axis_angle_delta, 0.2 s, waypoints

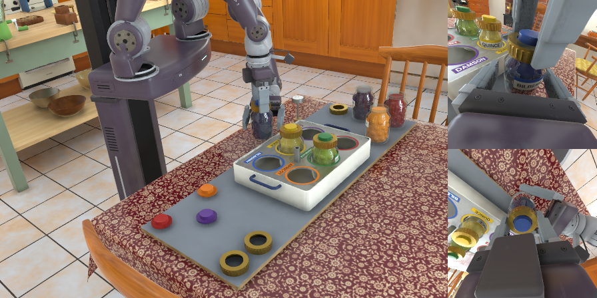R 391 -66 139, 0 -1 -100, -57 82 0, 58. L 393 -72 77, 17 -97 -17, -99 -17 0, 94. Base. Camera 796 -1200 660, -38 79 -48, 92 38 -10

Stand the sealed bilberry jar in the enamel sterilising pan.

right position: 0.1 -0.1 2.9; rotation: -0.66 0.06 0.75 0.5; gripper: 4.7
left position: -0.7 3.1 0.0; rotation: -0.33 -0.50 0.80 0.4
base: 0.0 0.1 0.0
